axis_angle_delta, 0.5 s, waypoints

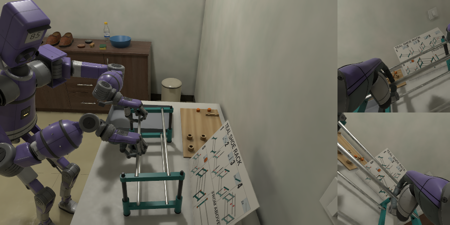R 712 -55 202, 43 -5 -90, 82 43 37, 2, tips 17 34 107, 19 56 108, 7 45 62, -11 43 56. L 606 148 200, 43 -1 -90, -82 -43 -38, 1, tips 18 -34 106, 19 -56 107, 7 -45 63, -10 -43 56. Base. Camera 1036 -598 830, -30 77 -56, 92 39 4

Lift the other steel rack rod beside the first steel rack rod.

right position: 0.0 0.0 -0.2; rotation: 0.99 0.08 -0.10 0.5; gripper: 0.0; thumb: 0.0 0.4 -0.2; index: 0.1 -0.5 -0.3; middle: 0.0 -0.1 0.1; ring: 0.0 0.0 0.0
left position: 0.0 0.0 -0.2; gripper: 0.0; thumb: 0.1 -0.4 -0.2; index: 0.0 0.4 -0.2; middle: 0.0 0.0 0.0; ring: 0.0 0.0 0.0
base: 0.0 0.0 0.0
